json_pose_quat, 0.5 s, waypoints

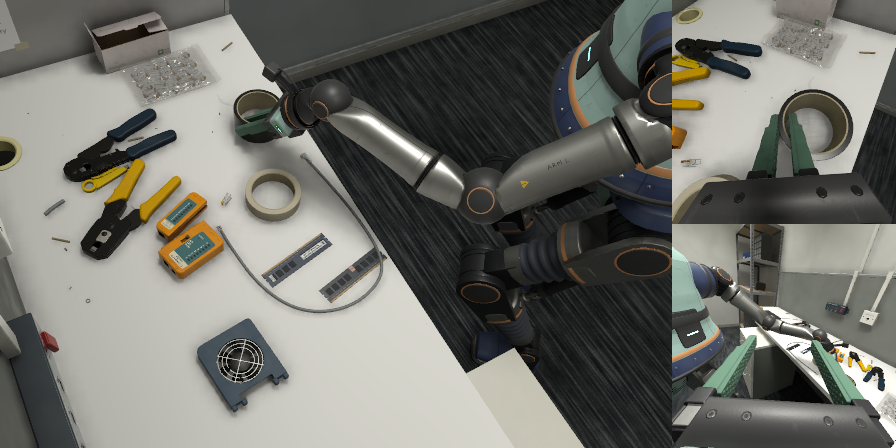R 438 -106 315, -22 97 -7, 97 23 5, 80. L 694 218 33, 69 -13 -71, -17 -99 2, 13. Camera 403 996 1016, 6 -54 -84, -96 -28 11
{"right": {"position": [0.438, -0.106, 0.315], "rotation": [0.524, -0.443, -0.582, -0.437], "gripper": 0.080}, "left": {"position": [0.694, 0.218, 0.033], "rotation": [0.042, 0.923, -0.074, 0.376], "gripper": 0.013}}

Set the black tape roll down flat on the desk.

{"left": {"position": [0.694, 0.218, 0.030], "rotation": [0.042, 0.923, -0.074, 0.375], "gripper": 0.045}}
